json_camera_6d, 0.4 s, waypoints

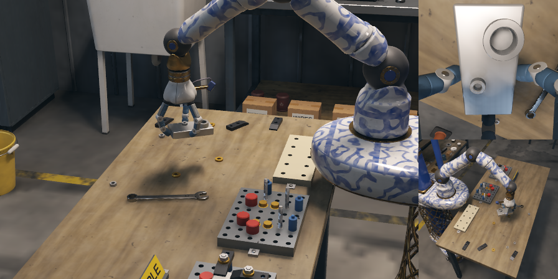R -76 -29 1931, 2 90 44, -20 44 -88, 62, tips 0 -39 143, 34 20 143, -33 20 145. Base. Camera 944, -2 -90 -44
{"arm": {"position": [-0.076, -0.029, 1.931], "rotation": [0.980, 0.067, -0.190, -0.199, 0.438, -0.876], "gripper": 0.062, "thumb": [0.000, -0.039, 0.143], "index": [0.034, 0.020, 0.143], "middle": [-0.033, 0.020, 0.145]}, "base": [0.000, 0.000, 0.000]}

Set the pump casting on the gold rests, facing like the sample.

{"arm": {"position": [-0.034, -0.012, 1.879], "rotation": [0.794, 0.245, -0.556, -0.606, 0.371, -0.704], "gripper": 0.047, "thumb": [0.000, -0.016, 0.134], "index": [0.009, -0.001, 0.131], "middle": [-0.011, 0.006, 0.136]}, "base": [0.000, 0.000, 0.000]}
